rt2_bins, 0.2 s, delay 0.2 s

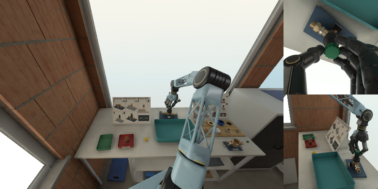R 675 -434 161, 0 1 -100, -2 100 1, 34, tips 0 -27 175, 30 19 176, 0 31 179, -30 19 176. Camera 23 171 858, 78 -30 -55, -36 -93 0

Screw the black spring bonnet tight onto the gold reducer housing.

0 127 129 128 128 126 57 223 128 127 128 128 129 129 128 126 128 128 128 128
